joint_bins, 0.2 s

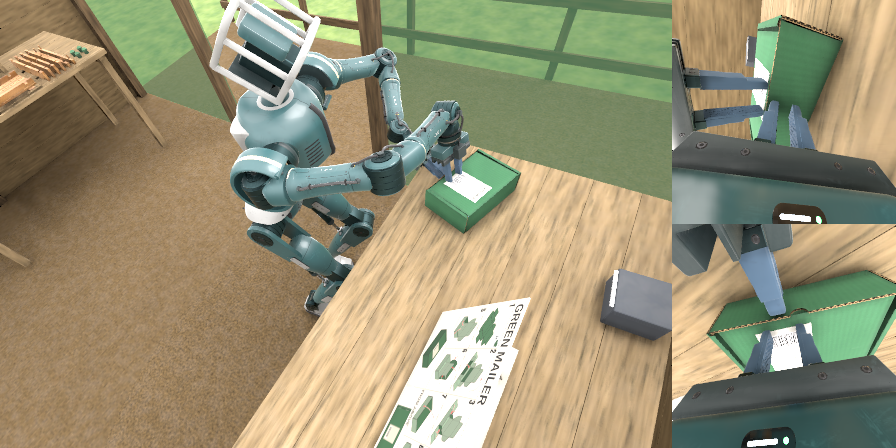R joints 99 -3 -104 71 90 -85 -70, 512 48 890, 20 -15 -97, 60 80 0, 33. L joints 62 53 -95 124 -15 -37 -5, 479 72 859, 76 -57 -32, -25 19 -95, 16. Torso joints 318. Base. Camera 482 -748 1744, -27 53 -80, 96 24 -16

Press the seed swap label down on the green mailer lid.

140 136 138 135 134 116 125 140 152 151 120 148 164 131 111 116 128 128 128 128
